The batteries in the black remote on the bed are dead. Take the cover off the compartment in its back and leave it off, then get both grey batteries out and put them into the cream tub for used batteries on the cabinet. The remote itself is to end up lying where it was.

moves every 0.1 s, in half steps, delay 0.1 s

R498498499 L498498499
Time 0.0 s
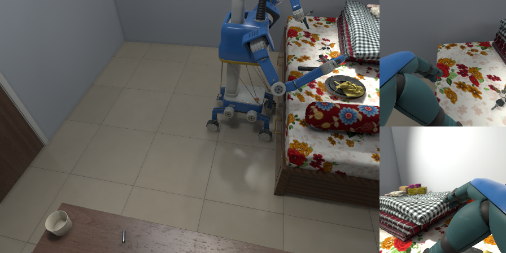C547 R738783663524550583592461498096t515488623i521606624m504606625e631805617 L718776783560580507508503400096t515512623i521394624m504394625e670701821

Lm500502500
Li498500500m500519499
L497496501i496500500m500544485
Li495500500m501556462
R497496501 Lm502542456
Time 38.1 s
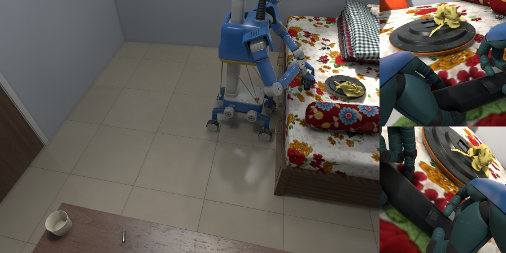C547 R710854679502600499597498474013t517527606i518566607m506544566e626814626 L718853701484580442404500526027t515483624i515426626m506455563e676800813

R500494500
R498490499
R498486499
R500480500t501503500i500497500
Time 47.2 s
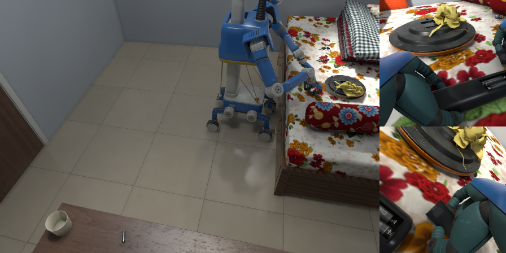C547 R717857657493600502596507474015t517525607i518565608m506544567e625809618 L718853701484580442404500527027t515483624i515426625m506455563e676800813

Rt499494499i498509500m500500506 Lt502477495i503523494
Rm500500504 Lt502478495i503522494
Rm500500503 Lt501486498i501514497m500500499
Rt500501500m500500502 Lt501485498i501515497
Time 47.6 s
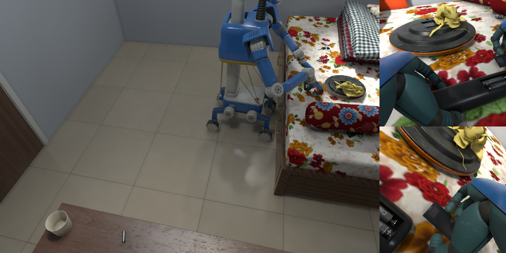C547 R717857657493600502596507474026t516519606i516574608m506544573e625809618 L718853701484580442404500526027t515483624i515427625m506455562e676800813

Lt501482497i502517496
Lt501479496i502520495
Lt502476495i503522494m500500501
Lt502474494i503525493
R500486500t499492506i499509507 Lt501481496i502518496m500499500
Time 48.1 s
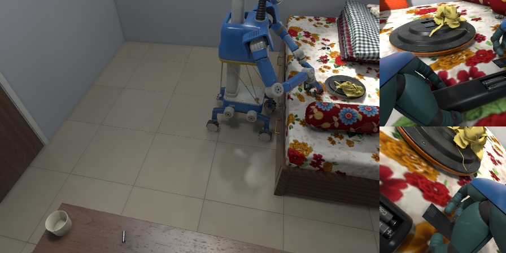C547 R717857657493600502596507474025t516519606i516574608m506544574e625809618 L718853701484580442404500526027t515483624i516427625m506455562e676800813

R500460500t499491507 Lt501488498i501512498
R500440504499494497500t499492506 Lm500500499
R496440509496480494500 Lt501486498i501514498
R494454513493468492500t500499501 Lt501483497i502516496m500501500
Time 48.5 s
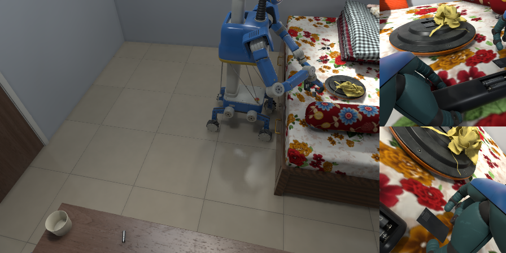C547 R717850657494600501597507475037t515512613i515583614m506544574e626808616 L718853701484580442404500526027t515483624i515426625m506454562e676800813

R493470514491464491500 Lt501484498
R494482517488462492500 Lt501487498i501512497
R491490518489462490500 Lt501486498i501513498
R492492516489462490500 Lt501483497i501516497
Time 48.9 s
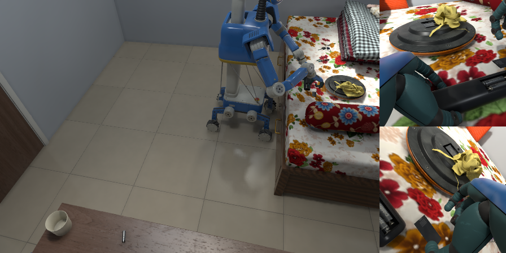C547 R716844660501600493600499502038t515511614i515583615m506544574e625803611 L718853701484580442404500526027t515483624i516426625m506455562e676800813

R492494516491462491500e496478476 Lt501480496i502519496
R493494514491462491500 Lt501478495i502521494
R490496515491462491500 Lt501484497i502515497
R492498516491462491500 Lt500487498i501512498
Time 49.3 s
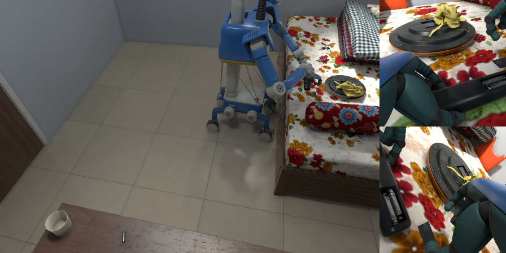C547 R715843663509599488596494526038t515511614i515583615m506544574e624800607 L718853701484580442404500527027t515483624i515427625m506455562e676800813

R493498514491464491500 Lt501487498
R492498516490464493500
R490498515488462492500
R490500515489462490500
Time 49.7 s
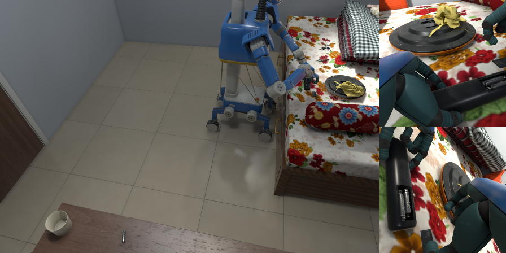C547 R714843666520597484584492554038t515511614i515583615m506544574e624795603 L718853701484580442404500527027t515483624i515426626m506455562e676800813

R493500514491462491500
R493500514491462491500
R493498514491462491500
R491500513491462491500
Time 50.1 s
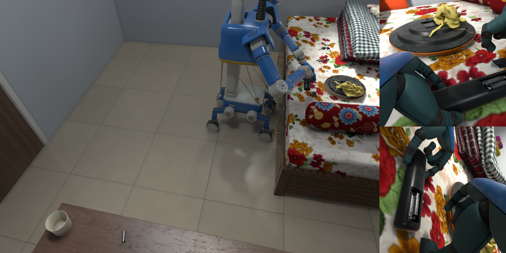C547 R713843669531594484565491575038t515511614i515583615m506544574e626789599 L718853701484580442404500527027t515483624i515426626m506455562e676800813

R491500513491464491500
R491500513488464492500
R493500514488462492500
R494498513491462491500
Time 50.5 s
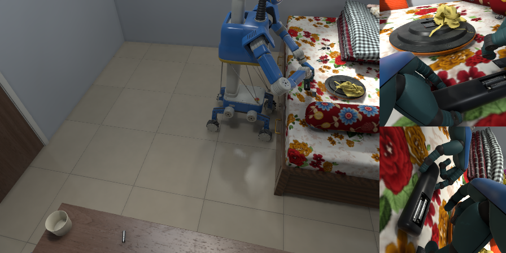C547 R712844672539591486546494589038t515511614i515583615m506544574e628784597 L718853701484580442404500527027t515483624i515426626m506455562e676800813

R492500512491462491500
R492500512490466493500
R495498511492472494500
R496498507496482496500
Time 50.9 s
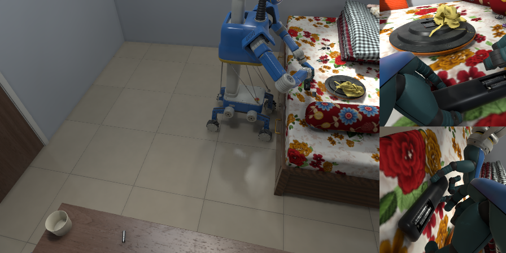C547 R711844674548587492520498598038t515511614i515583615m506544574e633776596 L718853701484580442404500527027t515483624i515426626m506455562e676800813

hold
hold
hold
R496518496499500502500
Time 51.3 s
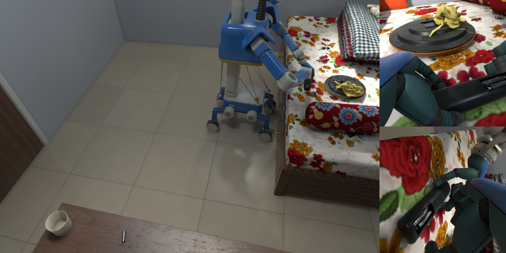C547 R711844675550586494512500599038t515511614i515583615m506544574e635774596 L718853701484580442404500527027t515483624i515426626m506455562e676800813

R492538494499502502500
R494532495
hold
R500498500
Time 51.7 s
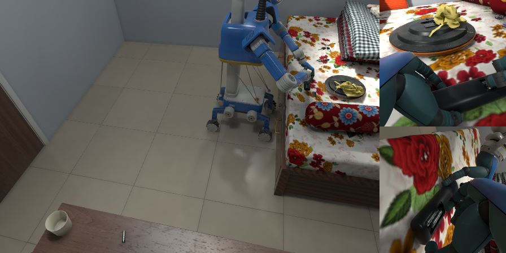C547 R710849674549587493513500599038t515511614i515583615m506544574e634776596 L718853701484580442404500527027t515483624i515426626m506455562e676800813

hold
Lt500487498
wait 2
R499502502
R499506502
R499508502
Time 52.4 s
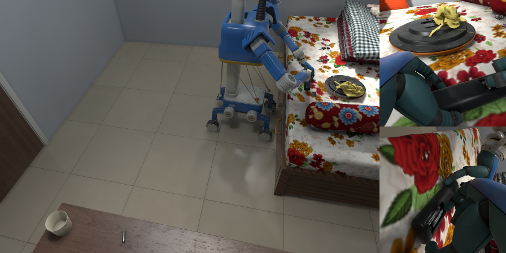C547 R710850674549587493513500599038t515511614i515583615m506544574e634777596 L718853701484580442404500527027t515483624i515426626m506455562e676800813

R498506499
R497502492
R496498487
R496496482
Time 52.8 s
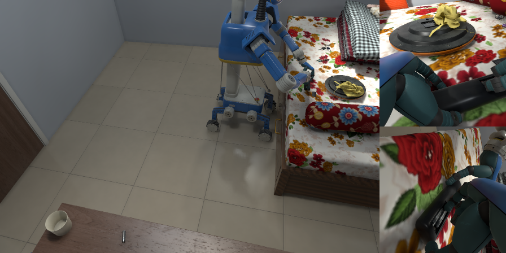C547 R710851674549587493513500599038t515511614i515583615m506544574e634777597 L718853701484580442404500527027t515483624i515426626m506455562e676800813

R494498481i500498500
R492498480i500496500 Lt499485497i502515497
R492498480i500493499 Lt499482497i502518496
R495498484i501490499 Lt499479496i503520495
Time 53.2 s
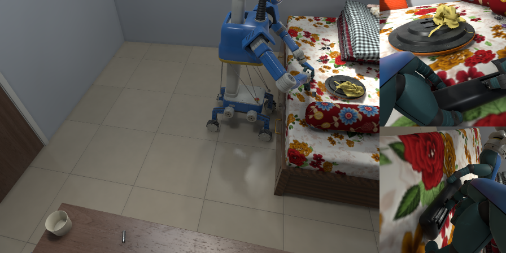C547 R709851671550587493513500599041t515511614i514590615m506544574e633775595 L717853700484579441404500527027t516483624i515426626m506455562e676800813

Ri500497500 Lt500481497i502519496
Ri500501500 Lt500488498i502512498
Lt500485497i501515497
Lt500487498i501513497
Lt500486498i501514497
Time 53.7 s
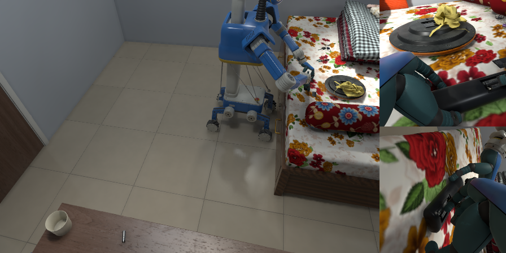C547 R708851669549587493513500599038t515511614i515583614m506544574e632774594 L718853701484580442404500526027t515483624i515426626m506455562e676800813

Lt500488498i501513498
Lt500486498i501514498
R499496502 Lt501482497i502518496m500500501
R499486502 Lt500484497i502516496
R500474504 Lt500488498i501513497
R504466520
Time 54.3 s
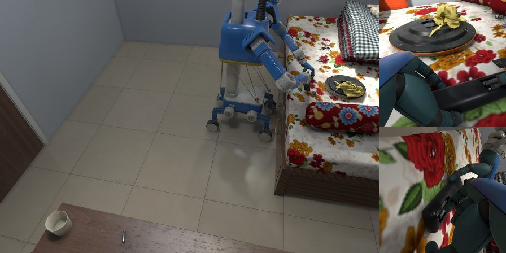C547 R709850669549587493513500599038t515511614i515583614m506544574e632774594 L718853701484580442404500527027t515483624i515427625m506455563e676800813

R509466536 Lt501486498i502514498
R507476530 Lt501483497i503516497
R503488513 Lt501480496i503519495
Lt501478495i502521494
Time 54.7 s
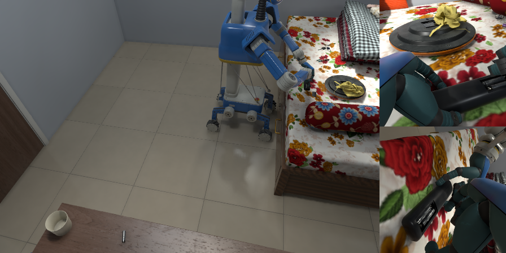C547 R710845674549587493513500599038t515511614i515583614m506544574e634773595 L718853701484580442404500526027t515483624i516427626m506455563e676800813

Lt501475494i502524493
R499500502 Lt502472493i503526492
R497516501500502500500
R496532503 Lt501480496i502519496m500500499
R496532503502502501500 Lt500488498i501512498
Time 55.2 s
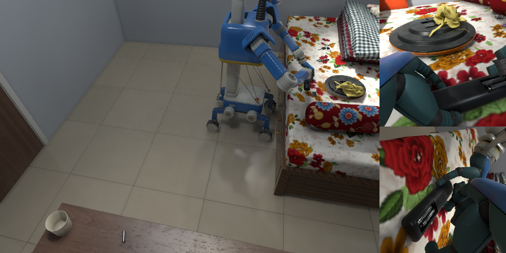C547 R710847674549587493514500599038t515511614i515583614m506544574e634776596 L718853701484580442404500527026t515483624i516427625m506455563e676800813

R499520502 Lt501485497i502514497
R498512499 Lt501488498i502512498
R498506499
Lt501486498i501514497
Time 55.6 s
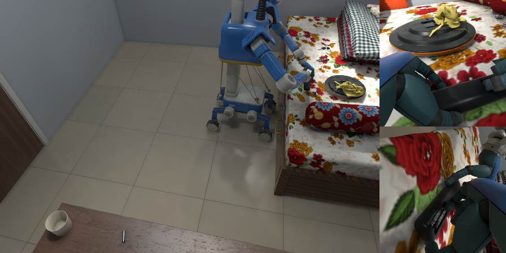C547 R710852675549587493515500599038t515511614i515583614m506544574e634778597 L718853701484580442404500526027t515483624i516426626m506455562e676800813

Lt501483497i501516496m500500501
Lt501480496i501519495
Lt501478496i502521495
Lt502475495i503523494
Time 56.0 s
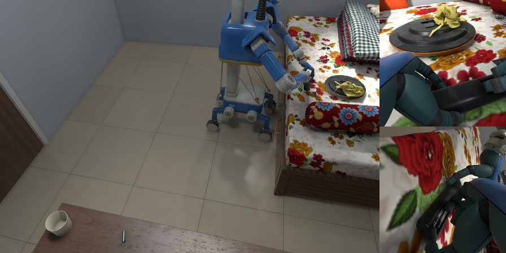C547 R710852675549587493515500599038t515511614i515583614m506544574e634778597 L718853701484580442404500526027t515483624i515427625m506455563e676800813

Lt503473493i504526492
Lt501480496i502519495m500500499
R499498502 Lt501488498i501512498
hold
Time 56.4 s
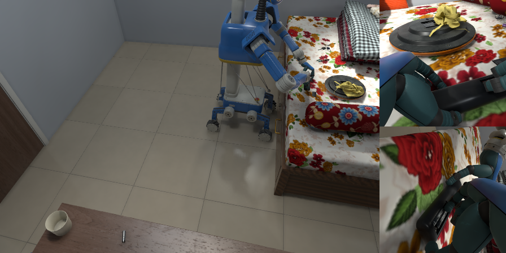C547 R710852675549587493515500599038t515511614i515583614m506544574e634778597 L718853701484580442404500527026t515483624i516427625m506455563e676800813

R500500500
hold
Lt501486498i502514497
Lt501483497i502516496m500500501
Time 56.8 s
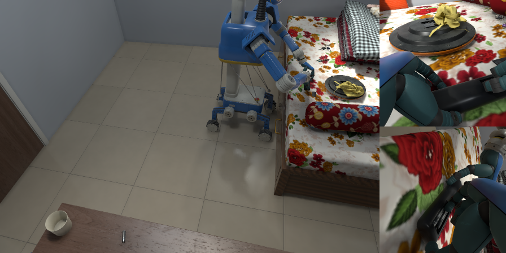C547 R710852675549587493515500599038t515511614i515583614m506544574e634778597 L718853701484580442404500526027t515483624i515426626m506455562e676800813

Lt501480496i502519495
Lt502478496i502521495
Lt502475495i503523494
Lt502472494i503526493
Lt502473493
R497498496i501500501
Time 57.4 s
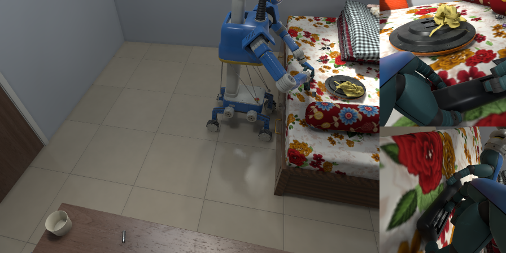C547 R710852675549587493515500599038t515511614i515583614m506544574e634778597 L718853701484580442404500526026t515482624i516427625m506455563e676800813

R496498494 Lt502480496i502520495m500500499
R496498491 Lt501488498i501512498
R495500488
hold
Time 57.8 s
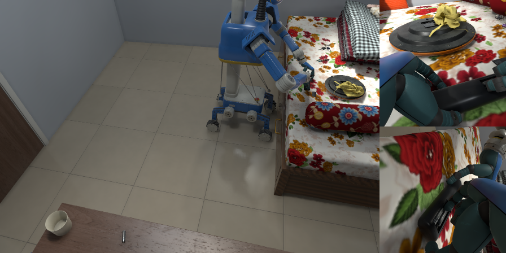C547 R709852673549587493515499599039t515511614i515585615m506544574e633778596 L718853701484580442404500527027t515483624i515426626m506455562e676800813

hold
Ri501495499
hold
Ri501494499
Ri501493499 Lt501485498i502515497m500500501
R497500496 Lt501480496i502519495
R496500491i501493499 Lt501478495i502522494
R495500484i501492499 Lt501475494i502524493
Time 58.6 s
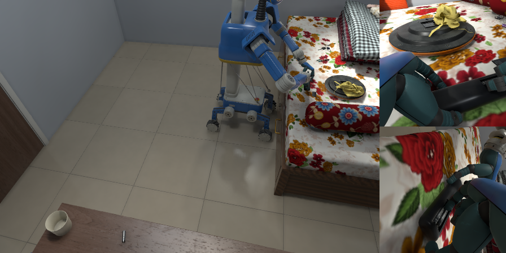C547 R709852673549587493515499599039t515511614i515586615m506544574e633777596 L718853700484580442404500527027t515483624i516427626m506455563e676800813

R492500480 Lt502472493i503525493
R493500479i501490499 Lt501472493
R495500484498500499500i502488499
Ri502485498
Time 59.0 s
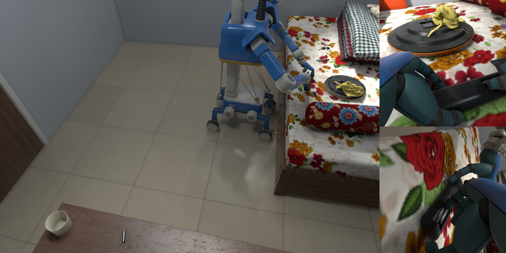C547 R709852671549587494515499599041t515511614i514589615m506544574e632776595 L717853700483579441404500527026t517483624i516427625m506455563e676800813

Ri502484498
R496500491i502483497
Ri503482497
Ri503481497
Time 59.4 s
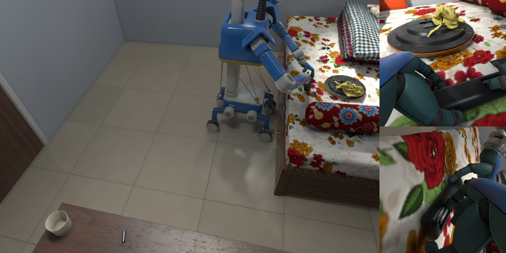C547 R708852670550587494514499599041t515511614i514589615m506544574e632775595 L717853699483579441404500527026t518483624i516427625m506455563e676800813

Ri503480496
Ri503479496
Ri503479496 Lt497473493i502526492
R494500486i503478496
R492500480i503478495
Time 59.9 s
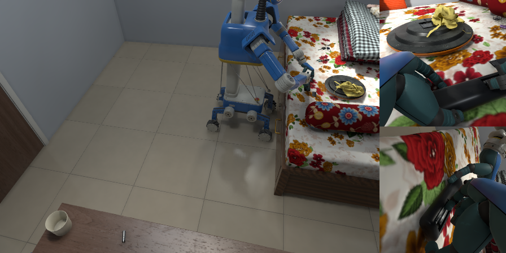C547 R708852670550587494514499599040t515511614i514587615m506544574e632776595 L717853699483579441404500527026t518483624i517427625m506455563e676800813

R495498479i504478495
R496496482i504477495 Lt499473493
R496494485i504476494
R496492487
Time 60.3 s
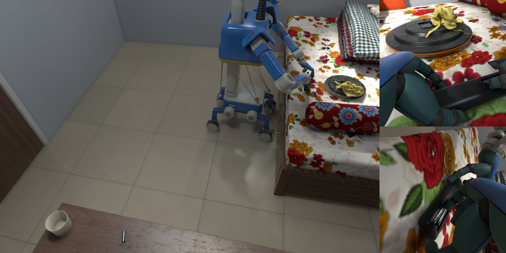C547 R708851669550586494514499599040t515511614i515587615m506544574e631774594 L716853699483579441404500527027t520483624i517428625m506455563e676801812

R496490487i503475493
R496492487i504475493
R496498487
R496504485
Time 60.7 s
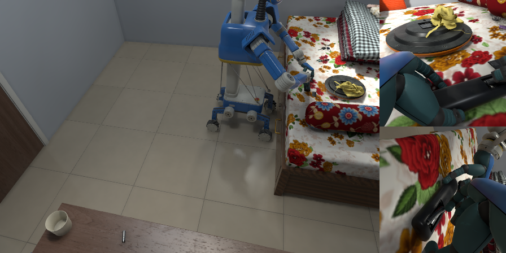C547 R708848670550586495514498599038t515511614i515582613m506544574e631773593 L717853699483579441404500527027t520483625i517428625m506455563e676801812

Ri504479495
R495510484
Ri503480496
hold
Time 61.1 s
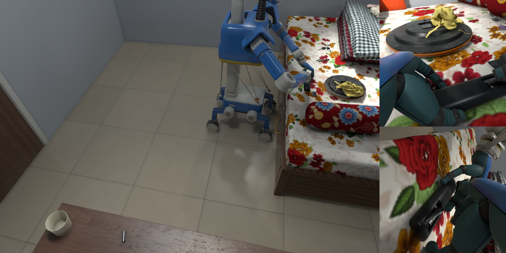C547 R708847670550586495514497599037t515510614i515581613m506544574e631772593 L717853699484579441404500527027t520483625i517428625m506455563e676801812

R496512485i503481497
R499512493
R502512501i504482497
R503512508
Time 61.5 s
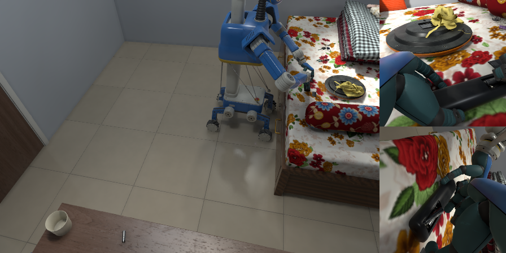C547 R708848671550586495514498599036t515510614i515578614m506544574e632773594 L717853699484579441404500527027t520483625i517428625m506455563e676801812

R504510511i503485497
R504508513i502488498
R504504513497502501500t501504495i500498499
R502496510499508502500t502512492i499507500
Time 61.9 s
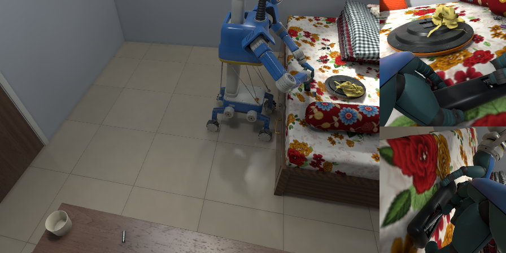C547 R709849674550587494515499599033t515511614i517573614m506544574e633776595 L717853700484579441404500527026t519483625i516427625m506455563e676800813

R501486507503514504500t502512493i499509500
R499484506506522505500t501509497i499507501
R498488504508530506500t501509499 Lt502473493
R499494502511536505500t501507500i499502500
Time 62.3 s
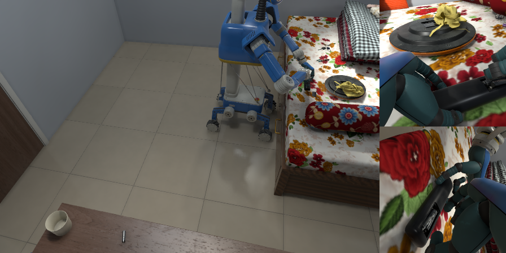C547 R710847675546588490526497596025t517523606i516581614m506544574e631780597 L718854701484580442404500526026t516483624i515427625m506455563e676800813

R499494502511536505500t501506500
R497496501511536505500
R498494499510536507500
R497496501510536507500t500501500
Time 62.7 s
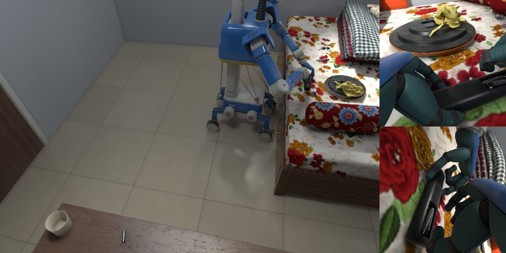C547 R709847675539591486551491586019t518530607i515583614m506544574e625790600 L718854701484580442404500526026t517483624i515427625m506455563e676800813

R500496500511536505500t499492500i501496498
R498498499511536505500t499493499i501494497m500500497
R498496499511536505500t500503500i502490494m500500501 Lt503473493
R498496499510536507500t500508500i501490495m500500501
